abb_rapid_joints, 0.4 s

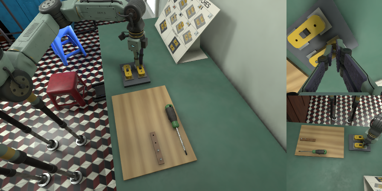R joints -77 99 82 101 -101 -96 2, 678 214 55, 0 -1 -100, 47 89 -1, 7. Torso joints 546. Camera 650 -358 552, 5 58 -81, 99 -11 -2
MoveAbsJ [-76.8,99.1,82.0,101.0,-101.0,-96.1,2.3], vmax, fine, tool0;
g_MoveTo 6.8;
Set_torso [546.0];

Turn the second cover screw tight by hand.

MoveAbsJ [-76.0,96.5,80.3,99.8,-98.7,-98.6,51.2], vmax, fine, tool0;
g_MoveTo 0.2;
